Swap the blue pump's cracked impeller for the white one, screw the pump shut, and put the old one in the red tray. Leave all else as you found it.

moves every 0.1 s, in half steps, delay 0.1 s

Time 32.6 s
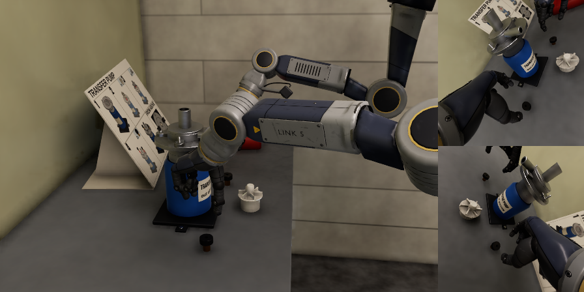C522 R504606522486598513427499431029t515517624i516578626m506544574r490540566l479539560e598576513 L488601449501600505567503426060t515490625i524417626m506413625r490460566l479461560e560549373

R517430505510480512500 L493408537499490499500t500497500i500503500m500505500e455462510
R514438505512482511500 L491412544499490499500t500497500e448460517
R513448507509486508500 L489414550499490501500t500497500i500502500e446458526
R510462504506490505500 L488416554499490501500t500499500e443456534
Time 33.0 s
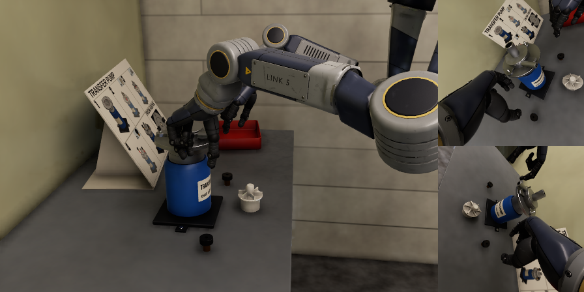C522 R507591523475595519438499422029t515517624i516578626m506544574r490540566l479539560e597576513 L486582458501600504573502432052t515486625i524420625m506420625r490460566l479461560e550540377

R506476503504494504500 L486420558497490500500t500495499i500504499m500503499l500500499e442452544
R504488501 L485426566497490500500t500500499i499500500m500501500l501500500e442452556
L482434571497490500500t500501500i500499500e447452562
L482450574497492500500e454458567
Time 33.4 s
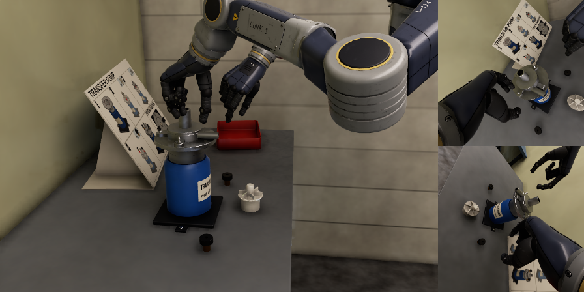C522 R508587523472594520441500419029t515517624i516578626m506544574r490540566l479539560e596576513 L482565471500600502578501437047t515484624i523422625m506422625r490460566l479461559e537529388

L484468573499492501500m500499500e463466569
L488498560499492501500
L491524538499494501500
L498538517
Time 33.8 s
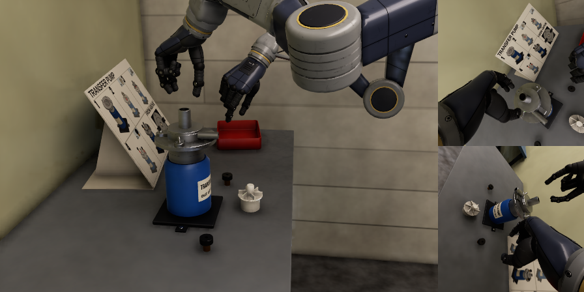C522 R508587524472594520441500419029t515517624i516578626m506544574r490540566l479539560e596576513 L479561486500600500582500442050t515485624i524421625m506421625r490460566l479461559e532526400

L502534504500498503500
L503520500
hold
L501498499500500500500
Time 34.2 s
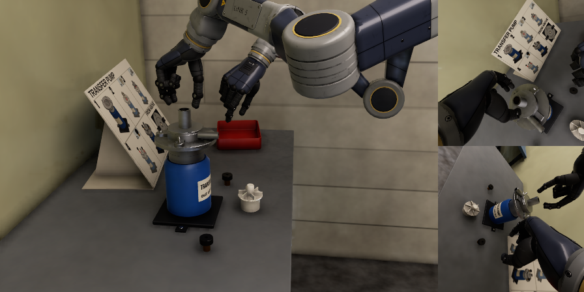C522 R508587523472594520441500419029t515517624i516578626m506544574r490540566l479539560e596576513 L478567487500600500582500443050t515485624i524421625m506420625r490460566l479461559e533528401

hold
L503500500t500496500i500504500m500504500
L503506500t500495500i500505500m500505500
L503512500t500495500i500505500m500505500
L501516499t500496500i500505500m500505500
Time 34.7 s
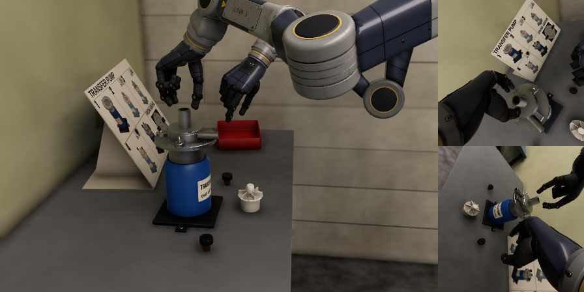C522 R508587523472594520441500419029t515517624i516578626m506544574r490540566l479539560e596576513 L478567487500600500582500443044t515483624i524424625m506424625r490460566l479461559e533529401

L501520499t500496500i500505500m500505500
L501524499t500496500i500505500m500505500
L503522500t500496500i500505500m500505500
L503516500t500495500i500505500m500505500
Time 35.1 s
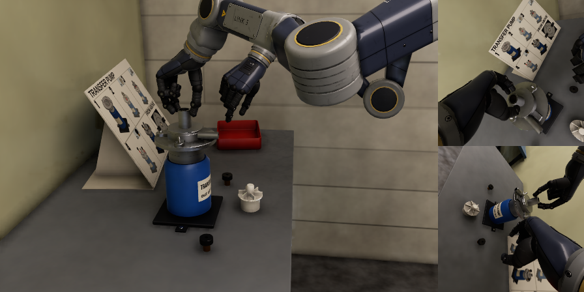C522 R508587523472594520441500419029t515517624i516578626m506544574r490540566l479539560e596576513 L478572487500600500582500443033t515478625i524430625m506430625r490460566l479461559e534531401

L503510500t500495500i500505500m500505500
Lt500500499i500505500m500505500
Lt500501500i500505500m500505500
L500500500t500498500i500501500m501500500
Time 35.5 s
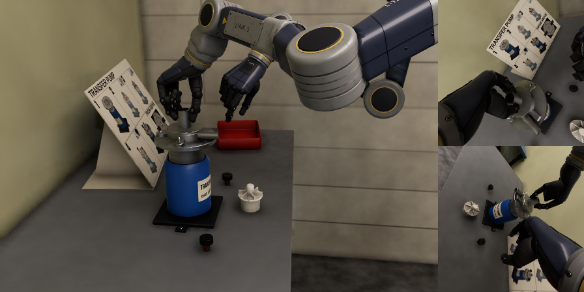C522 R508587523472594520441500419029t515517624i516578626m506544574r490540566l479539560e596576513 L478575487500600500582500443024t515475624i524437626m506436625r490460566l479461559e534532401

Lt501487497i499503498m500503498r500499499l500500499
Lt502477493i498507497m500507496r500500497l500500498
Lt502476492i498509497m499509496l501500497
Lt502475492i499511497m499510496r500500497
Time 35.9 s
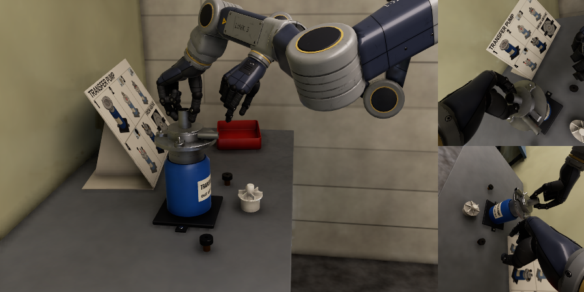C522 R508587523472594520441500419029t515517624i516578626m506544574r490540566l479539560e596576513 L478575487500600500582500443021t516473624i523437625m506437625r490460565l479461558e534532401

Lr500500497l501500497
Li498512496m500510496r500500497
Lr500500497l500500498
L501496501r500499497l500500498
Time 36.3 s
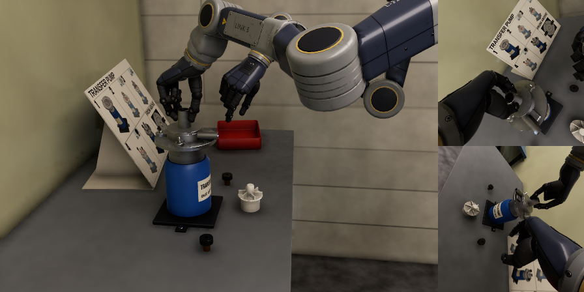C522 R508587523472594520441500419029t515517624i516578626m506544574r490540566l479539560e596576513 L478575487500600500582500443020t516472624i524437625m505438624r490460560l480461555e534532401

L503484500e494486500
L503470500
L503460500t501476492r500499498l500499499
R501498499500498500500 L503454500
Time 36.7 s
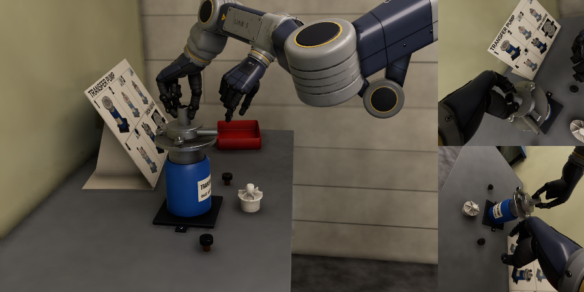C522 R508587523472594520441500419029t515517624i516578626m506544574r490540566l479539560e596576513 L478572487500600500582500443020t516472624i523437625m506438625r490460558l479461553e534530401

R497486492500496500500 L503452500
R491476483500494500500 L503454500r499499499l500499499
R479466470500492500500 L504450490500504500500
R469460457500488500500 L506448476500510500500
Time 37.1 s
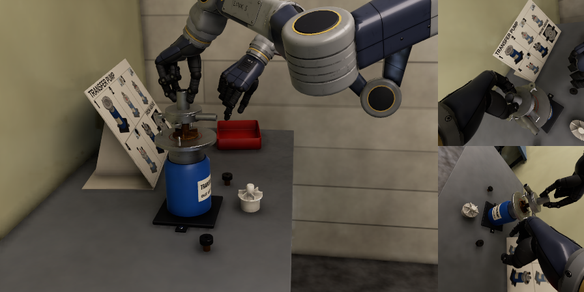C522 R506584521472594519444500417029t515516624i516578626m506544574r490540566l479539560e591574512 L478562487500600500582500443020t515472624i523437625m506437625r490458556l478460552e532526400

R462458447500486500500 L511462447500512500500e508488453
R457458440500484500500 L516486425500514500500r500499499l500499499e522504433
R456460436500484500500 L520510412500516500500e535522428
R456462439501484501500 L521530410501516499500e546534428
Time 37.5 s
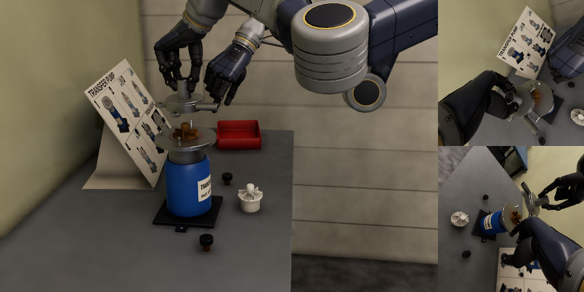C522 R497575509470594516453500411029t515517624i516578626m506544574r490540566l479539560e579568508 L480557474499600500576501435020t515472624i523437625m506437625r490458556l478459551e537527387

R456466439500484503500 L520546414499516499500e552540436
R454470438499484501500 L519556422499516499500e554540446
R454476441500486500500 L516564430500516500500e554540454
R457486446500486500500 L515570437500516500500e551540466
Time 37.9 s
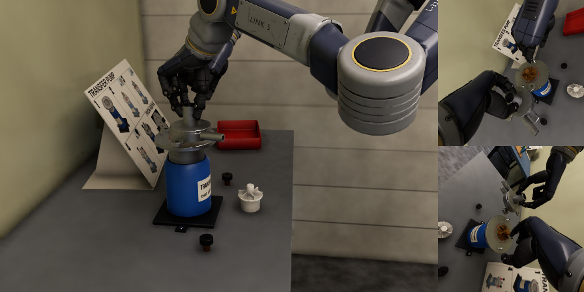C522 R486568495468594512464500407029t515517624i516578626m506544574r490540566l479539560e568561504 L484568455500600500568500426020t515472624i523437625m506437625r490457555l478458550e549536374

R468500456499488501500 L513570452500516500500e542538482
R479514470499492501500 L509566467499512499500e531532493
R491522486499494501500 L507550484499508499500e517520499
R501524499 L504528496500506500500e507510504
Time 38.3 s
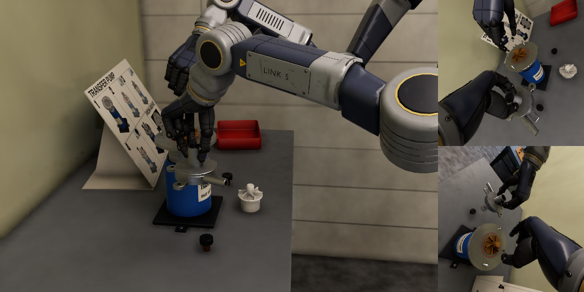C522 R479569486468594510472501404029t515517624i516578626m506544574r490540566l479539560e565558502 L486584446500600500560500420020t514472624i523437625m506437625r490457555l478458550e557543371

R504514504 L504510501e502504504
R503504503 L503500503e499500501
hold
hold
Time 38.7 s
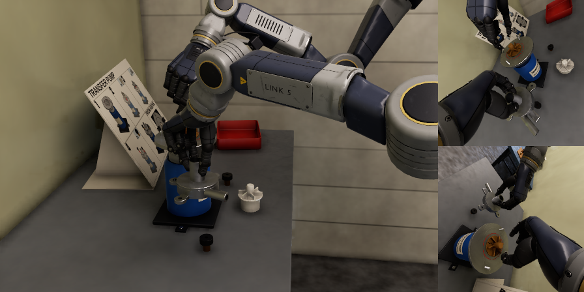C522 R479572486467594509473500404029t515517624i516578626m506544574r490540566l479539560e566559503 L486587445500600500558500418020t514472624i523437625m506437625r490457555l478458550e557544371

hold
L503496503
L504496504
L504494504
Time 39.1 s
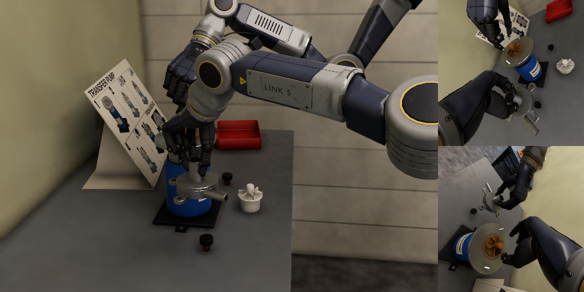C522 R479572486467594509473500404029t515517624i516578626m506544574r490540566l479539560e566558503 L486587445500600500558500419020t514472624i523437625m506437625r490457555l478458550e557544372

R503498503
hold
hold
R504498501
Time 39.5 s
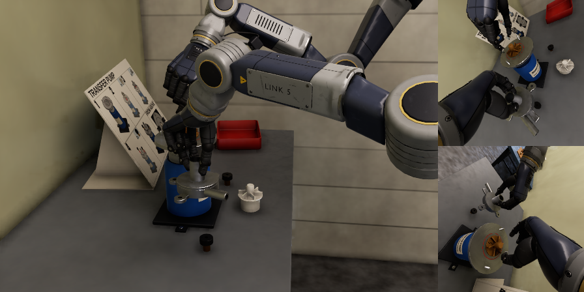C522 R479572486467594509473500404029t515517624i516578626m506544574r490540566l479539560e566558503 L486587446500600500558500419020t514472624i523437625m506437625r490457555l478458550e557544372

R504500501t500505500i499495500
R504508501
R503514503t500505500i500494500
R503520503t500504500i500494500
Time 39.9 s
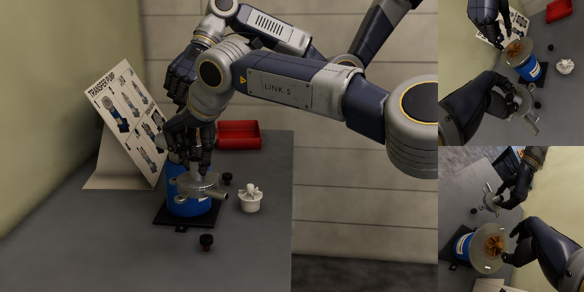C522 R479573486467594509473500404024t515520625i515574626m506544574r490540566l479539560e567559503 L486587446500600500558500419020t514472624i523437625m506437625r490457555l478458550e557544372

R503522503t500504500i500493500 Lt504476492
R503522503t500504500i500493500
R503518503t500505500i500493500
R504514501t500505500i501493500
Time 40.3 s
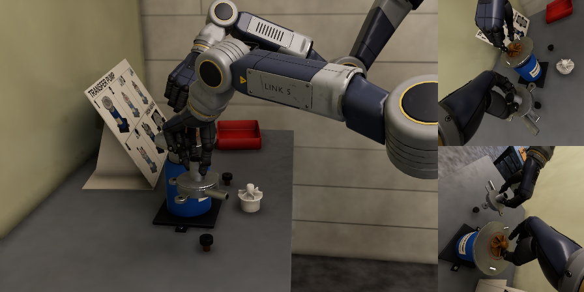C522 R479578486467594509473500404014t515525625i515565626m506544574r490540566l479539560e569561504 L486587446500600500558500419020t515472624i524437625m506438625r490457555l478458550e557544372

Rt500505500i501493500
R503500500t500505500i501493500
Rt500505500i500498500
Rt500504499i501494498
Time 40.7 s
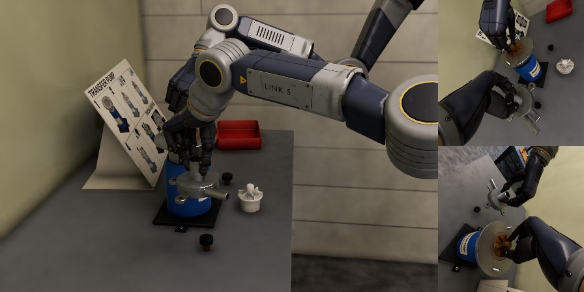C522 R479580486467594509473500404007t515529625i516559627m506544574r490540566l479539560e569561504 L486587446500600500558500419020t515472624i524437625m506438625r490457555l478458550e557544372

Rt500508497i501490496m500500498r500500498l500501498 L503496503
R501500501t501512496i502486495m500500497r500500497l501500497
Ri502488496m500500497l501500497
Rm500500497r500500497l501500497
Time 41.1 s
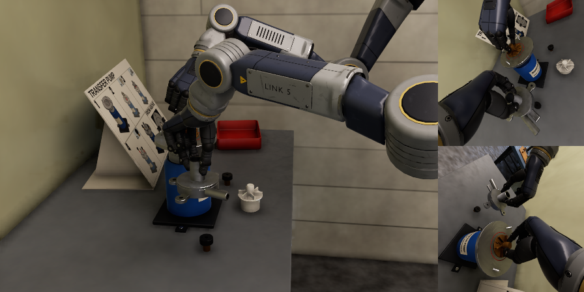C522 R479580486467594509473500404006t515530624i516557626m506544572r490540564l479539558e569561504 L486587446500600500558500419020t515472624i524437625m506438625r490457555l478458550e557544372

Rm500500497r500500497
Rm500500497r500500497l500500498
Rm500500497r500500497l500500498
R503490503
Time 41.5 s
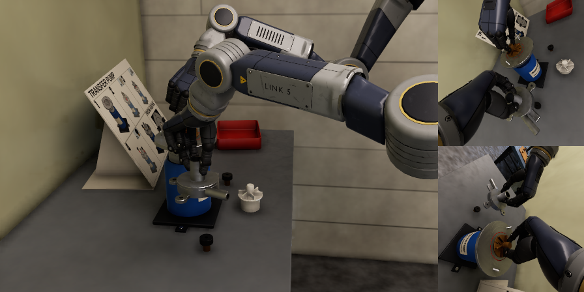C522 R479580486467594509473500404006t515530624i516558626m506544569r491540561l479539555e569561504 L487587446500600500558500419020t515472624i524437625m506438625r490457555l478458550e557544372

R503474503m500500497r499501497l500501498
R503456503e483484489
R504444501m500500497l500501498
R503438500
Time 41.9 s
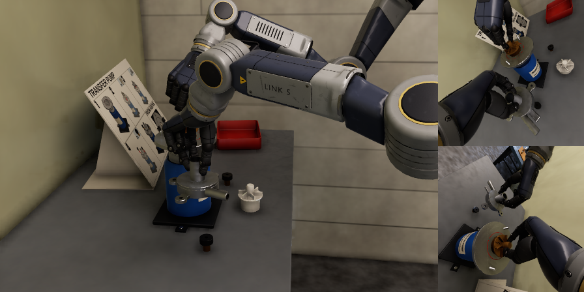C522 R479575486467594509473500404006t515530624i516558626m507544565r490541558l479540552e567560503 L486587446500600500558500419020t515472624i524437625m506438625r490457555l478458550e557544372

R503438503m500501498r500501499l500501499
R505444513500502500500 Lt502476492
R511452529500506500500
R519466553500510500500r500501499
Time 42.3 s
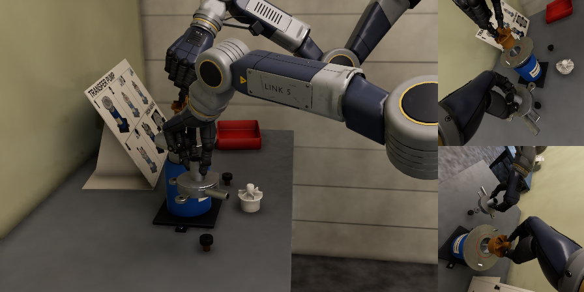C522 R479561488467594510471500404006t515530624i516558626m507545563r490542557l478541551e562555502 L486587446500600500558500419020t515472624i524437625m506438625r490457555l478458550e557544372

R527484580500514500500
R530502597500514500500
R531512601500514500500
R533520599500516500500e515518525
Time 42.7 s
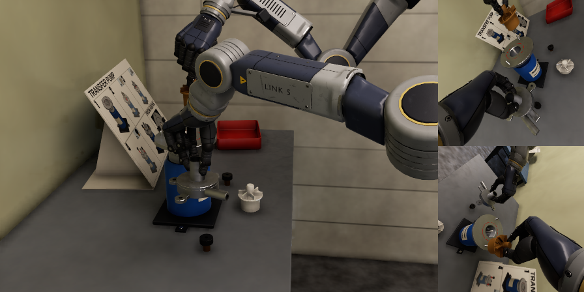C522 R484559503468594513463500407006t515530624i516558626m507545563r490542556l478541551e563557507 L486587446500600500558500419020t515472624i523437625m506437625r490457555l478458550e557544372

R531524598500516500500
R531526595501514499500
R531528595501514499500
R530530597500516500500
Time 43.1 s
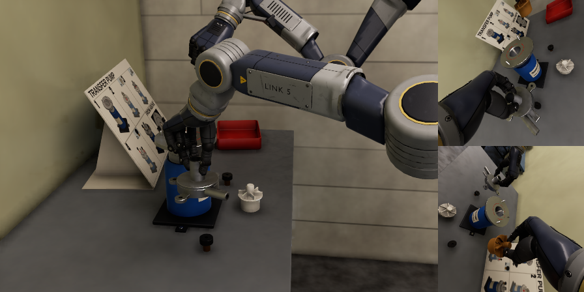C522 R491565527470594517452500412006t515530624i516558626m507545563r490542556l478541551e568562515 L487587446500600500558500419020t515472624i523437625m506437625r490457555l478458550e557544372

R530530597500516500500
R530532594500514500500
R531534592500514500500e509506522 L503496500
R530536594500516500500e506504522
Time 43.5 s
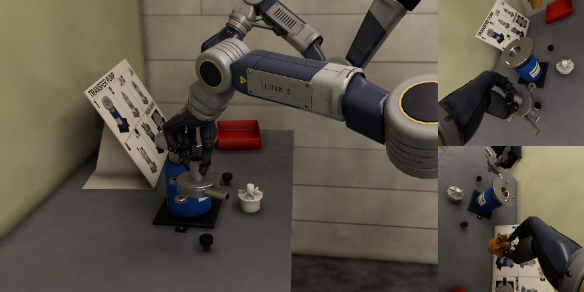C522 R496572546472594519443500418006t515530624i516558626m507545563r490542556l478541551e571565520 L487587446500600500558500419020t515472624i523437625m506437625r490457555l478458550e557544372

R528538593500516500500e506504525
R530538591500516500500e507502528
R530538591503514500500e504500528
R530540591503514500500
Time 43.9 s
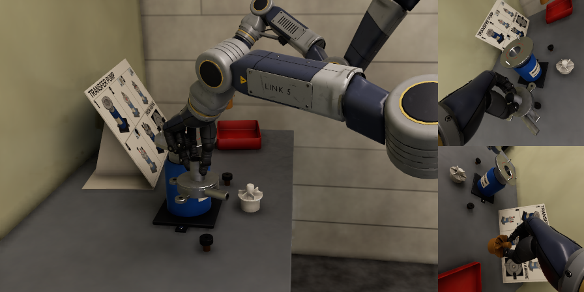C522 R503582569475594522433500426006t515530624i516558626m507545563r490542556l478541551e572565527 L487587446500600500558500419020t515472624i523437625m506437625r490457555l478458550e557544372

R528542590500516500500
R528544590500516500500
R528546587501516501500
R525548578501514501500
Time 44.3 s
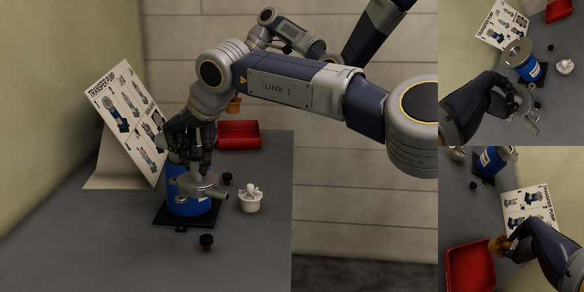C522 R509592589478594525425500434006t515530624i516558626m507545563r490542556l478541551e573565535 L487587446500600500558500419020t515472624i523437625m506437625r490457555l478458550e557544372

R522550567500512500500
R517546546500510500500
R511538521503506500500
R504524504
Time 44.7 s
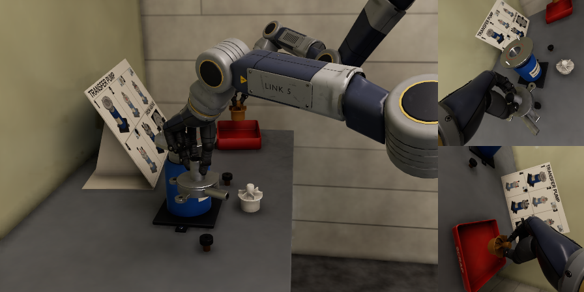C522 R513602602480594526420500440006t515530624i516558626m507545563r490542556l478541551e574564539 L487587446500600500558500419020t515472624i523437625m506437625r490457555l478458550e557544372

hold
hold
hold
hold
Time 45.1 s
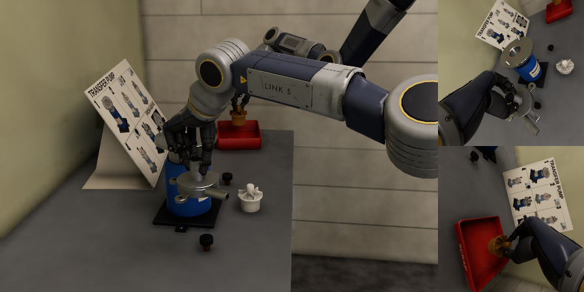C522 R513605602480594528419501441006t515530624i516558626m507545563r490542556l478541551e575564539 L487587446500600500558500419020t515472624i523437625m506437625r490457555l478458550e557544372

R503498500
R503500500
R503510500
R503522497
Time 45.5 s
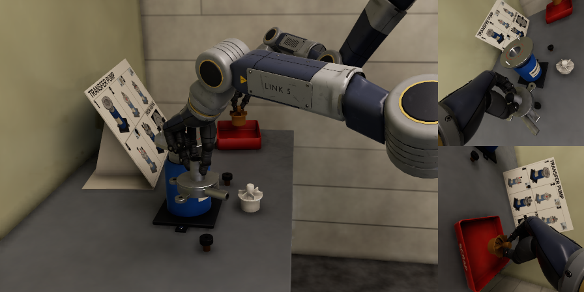C522 R513606603480594528419501441006t515530624i516558626m507545563r490542556l478541551e575565539 L487587446500600500558500419020t515472624i523437625m506437625r490457555l478458550e557544372

R503532497
R501538499
R501536501
R503530500e497498500
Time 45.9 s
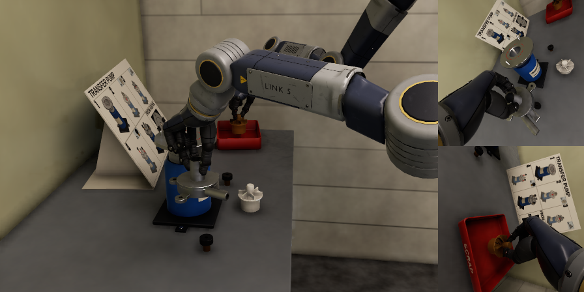C522 R513614602480594528419501441006t515530624i516558626m507545563r490542556l478541551e576565539 L487587446500600500558500419020t515472624i523437625m506437625r490457555l478458550e557544372

R501522499
R501514499
hold
hold
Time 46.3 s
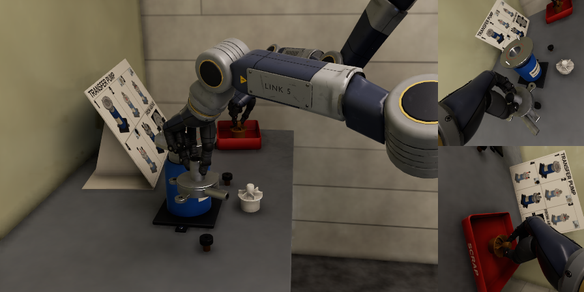C522 R513618603480594528419500441006t515530624i516558626m507545563r490542556l478541551e576565539 L487587446500600500558500419020t515472624i523437625m506437625r490457555l478458550e557544372

hold
R501500499499500501500t501510497i501492497r500501500
R501498499t500503499i500497499r500501500
Rt500499500i500501500r500499500
R501496499t500498500i500502500r500499500
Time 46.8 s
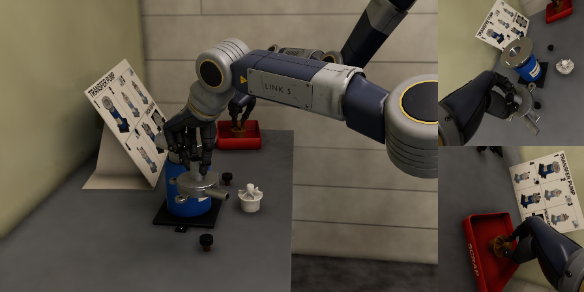C522 R513618602480594527419500441008t515529624i516558626m507545563r490543556l478541551e576565539 L487587446500600500558500419020t515472624i523437625m506437625r490457555l478458550e557544372

R501482499t500497500i500503500
R501468496t500496500i499504500
R504464479500494500500t500489500i499514500m500498503r500500503l500500503
R504466455500486500500t500488500i499516500m500499503r500499504l500499503
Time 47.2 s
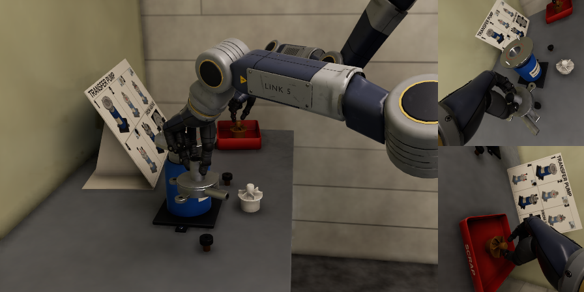C522 R513613601479594527420500440017t515523624i515565626m507544563r490542557l478541552e576566538 L487587446500600500558500419020t515472624i523437625m506437625r490457555l478458550e557544372

R503468429500480500500t500493500m500499507r500499507l501498506
R504472411500478500500m500500506r500499505l500499503
R505478401500476500500m500500506r500499505l500500503
R505482401499474499500m500500504r500500502l500500502
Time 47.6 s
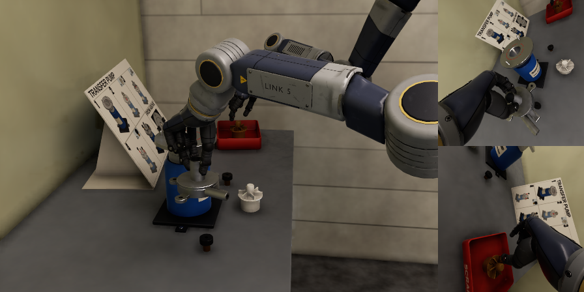C522 R513608585476594525429500429029t515516624i515577626m507543570r490541564l478540557e580569531 L487587446500600500558500419020t515472624i523437625m506437625r490457555l478458550e557544372

R504486399499474499500r500500502e527516462
R504488399500476500500m500500502e530516462
R504490399499476501500l500500501
R504490399497474500500
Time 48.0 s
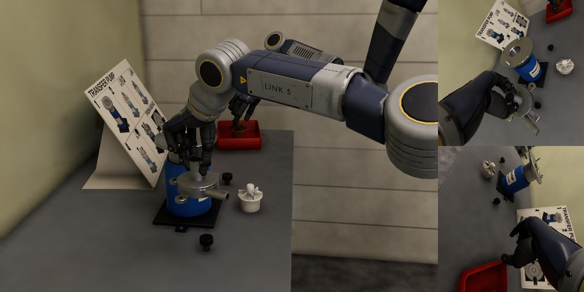C522 R514605562472594520444501417029t515516624i515577626m507543574r490540566l478540558e587573522 L487587446500600500558500419020t515472624i523437625m506437625r490457555l478458550e557544372

R504492399499474499500
R505494401500476500500l501499501
R504496399499476501500
R504496399499474501500
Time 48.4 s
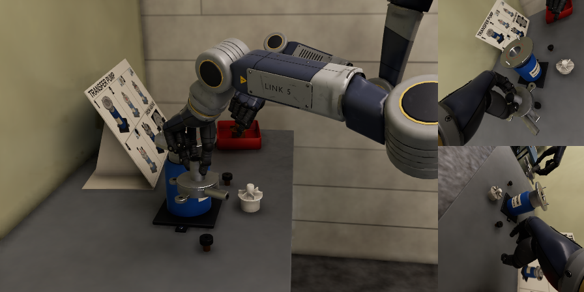C522 R514603537468594513463500407029t515516624i515577626m507543574r490540566l479539560e598576517 L487587446500600500558500419020t515472624i523437625m506437625r490457555l478458550e557544372

R504498399499474499500
R504500399499476499500
R504502399499476501500
R504502399499476501500
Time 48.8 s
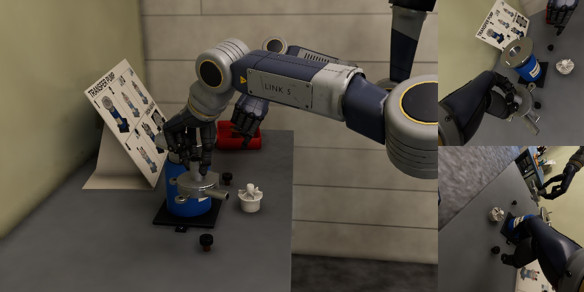C522 R515603517467594508479501402029t515516624i515577626m507543574r490540566l479539560e601577516 L487587446500600500558500419020t515472624i523437625m506437625r490457555l478458550e557544372

R505506401500476500500
R504512405500476500500
R503518418497478500500
R504524435497482500500 Lt502477492i498513495m500511495
